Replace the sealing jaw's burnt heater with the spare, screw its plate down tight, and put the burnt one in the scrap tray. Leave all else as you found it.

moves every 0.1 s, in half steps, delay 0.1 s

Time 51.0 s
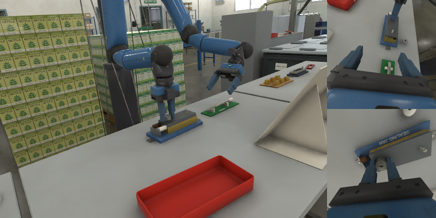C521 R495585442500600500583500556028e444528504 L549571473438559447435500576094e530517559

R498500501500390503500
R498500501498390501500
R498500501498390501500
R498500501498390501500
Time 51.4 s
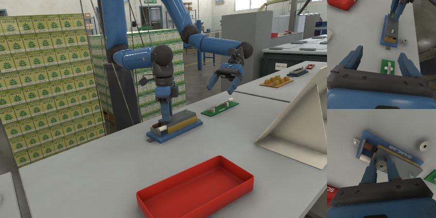C521 R495585442500600500514500599028e444528504 L549571473438559447435500576094e530517559

R498500501498390501500
R498500501498390501500
R497500500498390501500
R497500500498392501500
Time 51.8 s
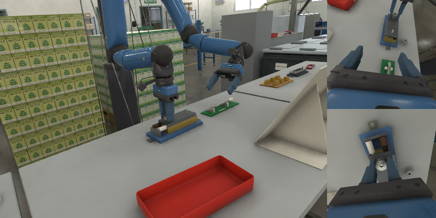C521 R495585442500600500436500577028e444528504 L549571473438559447435500576094e530517559

R498500501498392501500
R500500500500390500500
R500500500500390500500
R500500500500398500511
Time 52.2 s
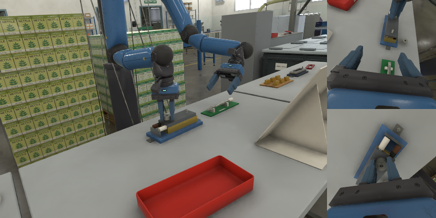C521 R495585442500600500400500504028e444528504 L549571473438559447435500576094e530517559

R500500500500436500500
hold
hold
hold
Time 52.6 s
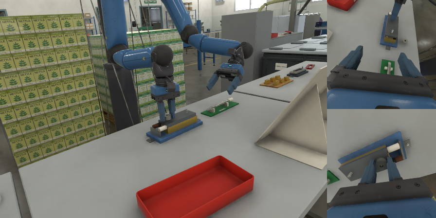C521 R495585442500600500410500456038e444528504 L549571473438559447435500576094e530517559

hold
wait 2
R500498500500546500500
R500498500500592500500
R500500500500606500500
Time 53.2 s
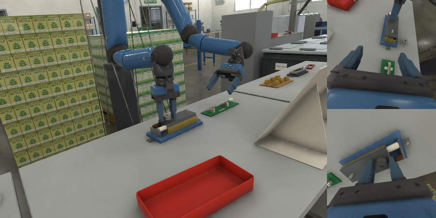C521 R495585442500600500405500470039e444528504 L549571473438559447435500576094e530517559

R498500501500608500500
R497500500500610500500
R499498498500610500500
R500498500500608500500
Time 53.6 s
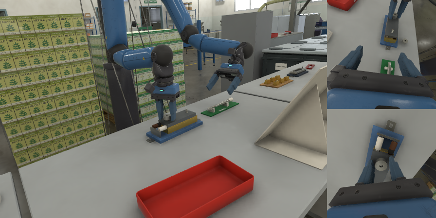C521 R494585442500600500413500549039e444528504 L549571473438559447435500576094e530517559

R501500502500608500500
R500500500500608500500
R500500500500610500500
R500500500500610500500
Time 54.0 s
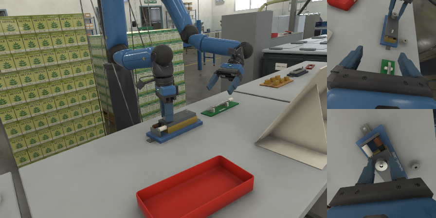C521 R494585442500600500478500598039e444528504 L549571473438559447435500576094e530517559

R500500500500608500500
R500498500500608500500
R500498500500608500500
R500500500500610500500
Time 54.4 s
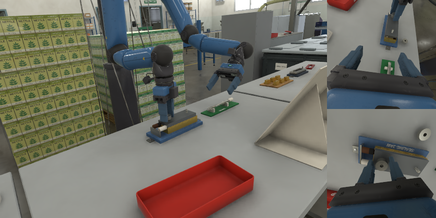C521 R494585442500600500557500582039e444528504 L549571473438559447435500576094e530517559

R498500501500610500500
R498500501499608498500
R500500500499608498500
R500500500500608500500
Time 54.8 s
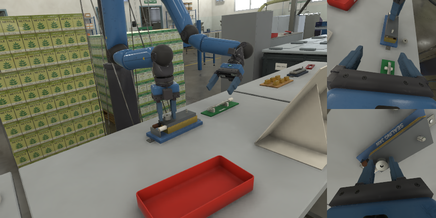C521 R494585442500600500599500513039e444528504 L549571473438559447435500576094e530517559

R500500500500610500500
R500498500500608500500
R500498500500608500500
R500500500499610498500
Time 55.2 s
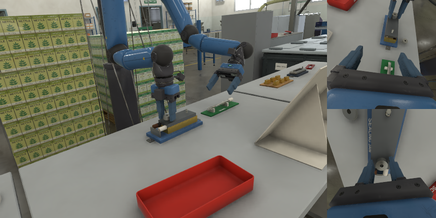C521 R494585442500600500576500435039e444528504 L549571473438559447435500576094e530517559

R500500500499608498500
R498500501500608500500
R500500500500608500500
R500500500500608500500
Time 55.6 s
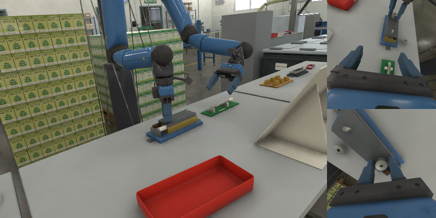C521 R494585442500600500503500400039e444528504 L549571473438559447435500576094e530517559

R500498500499602498481
R500498500499566498500
R500500500500528500500
hold
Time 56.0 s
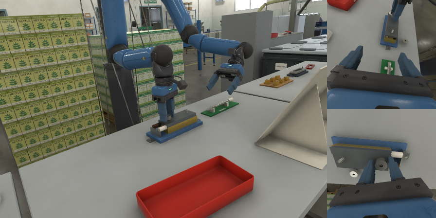C521 R494585442500600500439500421030e444528504 L549571473438559447435500576094e530517559

hold
hold
hold
R500500500500454500500
R500500500500406500500
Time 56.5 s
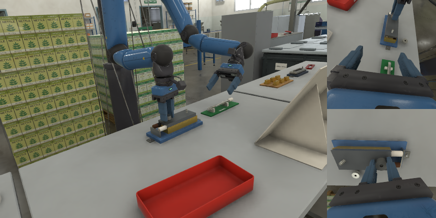C521 R495585442500600500440500420029e444528504 L549571473438559447435500576094e530517559

R500500500500392500500
R500500500500392500500
R500500500500390500500
R500500500500390500500
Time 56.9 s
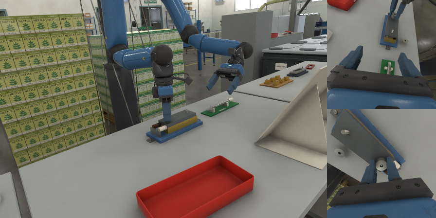C521 R495585442500600500517500402029e444528504 L549571473438559447435500576094e530517559

R498500501500390500500
R498500501498392501500
R498500501498392501500
R498500501500390500500
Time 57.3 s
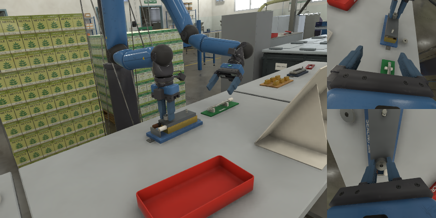C521 R495585442500600500585500447029e444528504 L549571473438559447435500576094e530517559

R498500501501390502500
R498500501501390502500
R498500501500390500500
R498500501500392500500
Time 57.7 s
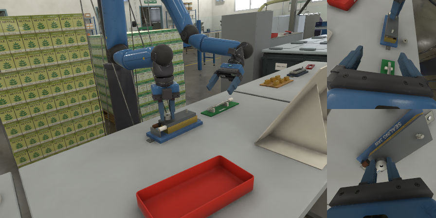C521 R495585442500600500596500528029e444528504 L549571473438559447435500576094e530517559

R498500501501390502500
R498500501498390501500
R498500501498390501500
R498500501501390502500
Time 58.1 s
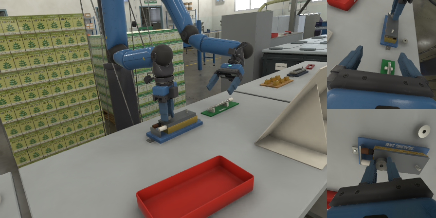C521 R495585442500600500544500590029e444528504 L549571473438559447435500576094e530517559

R498500501501392502500
R498500501500390500500
R498500501500390500500
R498500501500390500500
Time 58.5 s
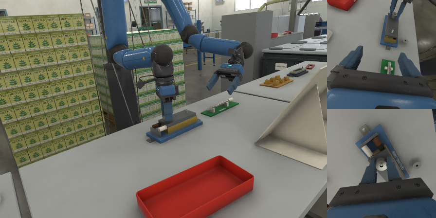C521 R495585442500600500463500593028e444528504 L549571473438559447435500576094e530517559

R498500501500390500500
R498500501500392500500
R498500501500392500500
R498500501500390500500
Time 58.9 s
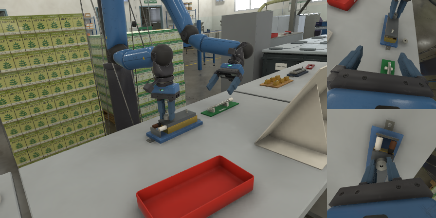C521 R495585442500600500406500535028e444528504 L549571473438559447435500576094e530517559

R498500501500390500500
R498500501500398500510
R498500501500436500500
hold
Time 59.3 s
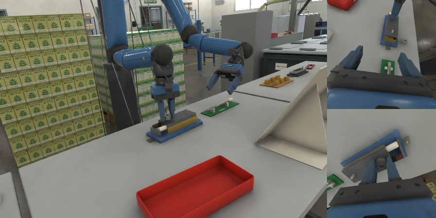C521 R495585442500600500408500460028e444528504 L549571473438559447435500576094e530517559

hold
hold
hold
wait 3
R500498500500546500500
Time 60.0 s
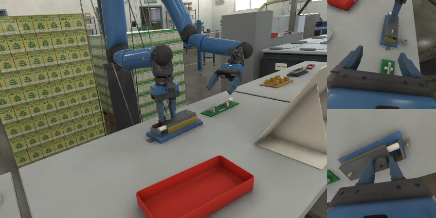C521 R494585442500600500410500457038e444528504 L549571473438559447435500576094e530517559

R500498500500592500500
R500500500500608500500
R500500500500608500500
R500500500500608500500
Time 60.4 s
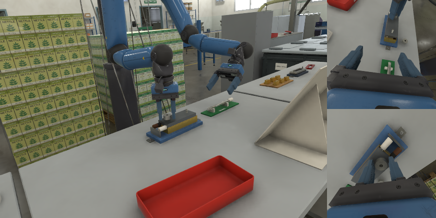C521 R494585442500600500401500510038e444528504 L549571473438559447435500576094e530517559

R502500499500608500500
R500500500500610500500
R500498500500610500500
R500498500500608500500
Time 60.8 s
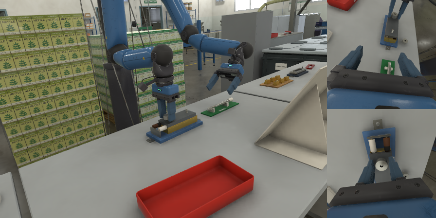C521 R495585442500600500441500580038e444528504 L549571473438559447435500576094e530517559

R500500500500608500500
R500500500500610500500
R500500500500610500500
R500500500500608500500
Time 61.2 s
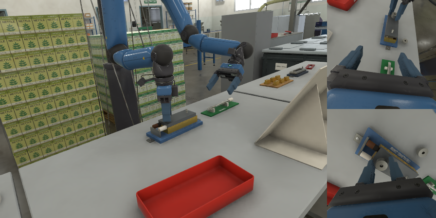C521 R495585442500600500520500598038e444528504 L549571473438559447435500576094e530517559

R500500500500608500500
R500498500500608500500
R498498501500610500500
R498500501500610500500
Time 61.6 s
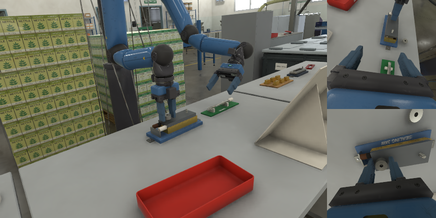C521 R495585442500600500586500552038e444528504 L549571473438559447435500576094e530517559

R500500500499608498500
R500500500499608498500
R500500500500610500500
R500500500500610500500
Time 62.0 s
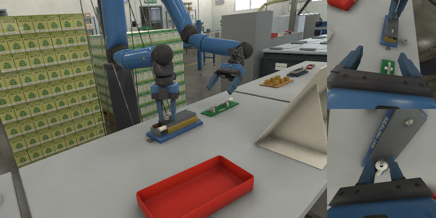C521 R495585442500600500596500472038e444528504 L549571473438559447435500576094e530517559

R500498500500608500500
R500498500499608498500
R500500500499608498500
R498500501500608500500
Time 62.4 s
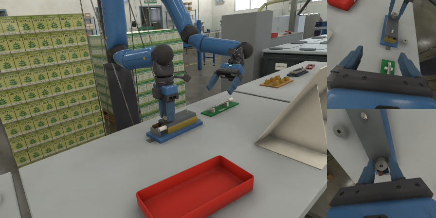C521 R495585442500600500543500410038e444528504 L549571473438559447435500576094e530517559

R500500500500610500500
R500500500500610500500
R500500500499602498481
R500498500499566498500
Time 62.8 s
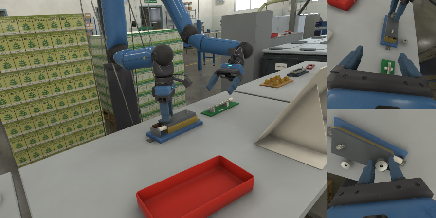C521 R495585442500600500462500407038e444528504 L549571473438559447435500576094e530517559

R500498500500526500500
R500500500500506500500
hold
hold
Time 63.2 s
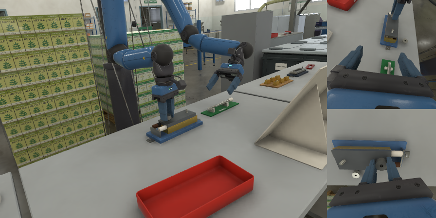C521 R495585442500600500436500423029e444528504 L549571473438559447435500576094e530517559

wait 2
R500500500500454500500
R500500500500406500500
R500500500500392500500
R500500500501392502500
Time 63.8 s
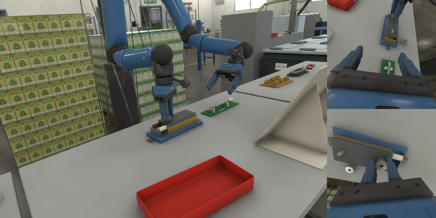C521 R495585442500600500467500406029e444528504 L549571473438559447435500576094e530517559

R500500500501390502500
R500500500500390500500
R500500500500390500500
R500500500500390500500
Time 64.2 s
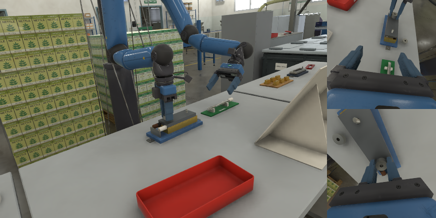C521 R495585442500600500547500412029e444528504 L549571473438559447435500576094e530517559

R500500500500390500500
R500500500500392500500
R500500500500392500500
R500500500500390500500
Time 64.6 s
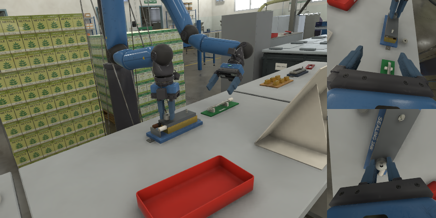C521 R495585442500600500597500476029e444528504 L549571473438559447435500576094e530517559

R500500500500390500500
R500500500498390501500
R500500500498390501500
R500500500500390500500
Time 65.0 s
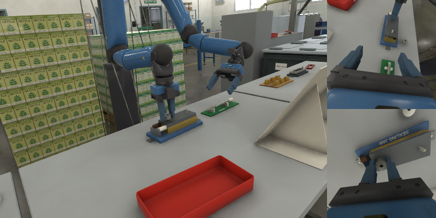C521 R495585442500600500583500556029e444528504 L549571473438559447435500576094e530517559

R500500500501392502500
R500500500498390501500
R500500500500390500500
R500500500500390500500
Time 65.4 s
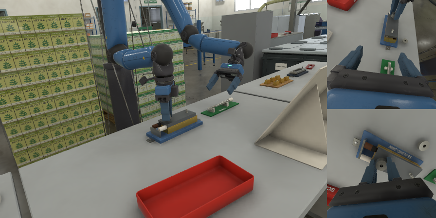C521 R495585442500600500514500599029e444528504 L549571473438559447435500576094e530517559

R500500500498390501500
R500500500498392501500
R500500500500390500500
R500500500500390500500
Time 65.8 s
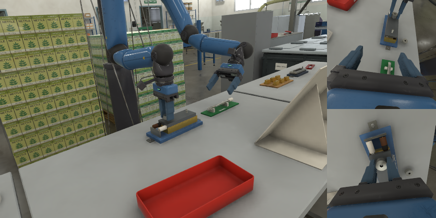C521 R495585442500600500436500577029e444528504 L549571473438559447435500576094e530517559

R500500500500390500500
R500500500500390500500
R500500500500392500500
R500500500500400500510
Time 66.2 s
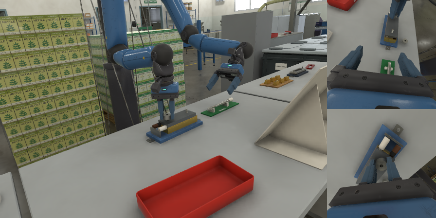C521 R495585442500600500400500504029e444528504 L549571473438559447435500576094e530517559

R500500500500436500500
hold
hold
hold
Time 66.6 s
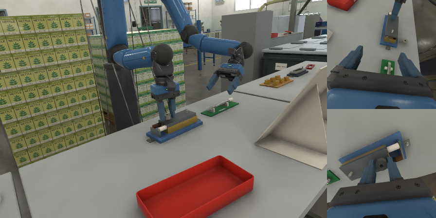C521 R495585442500600500410500457039e444528504 L549571473438559447435500576094e530517559

hold
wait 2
R498500501500542500500
R498500501500584500500
R500500500500600500500
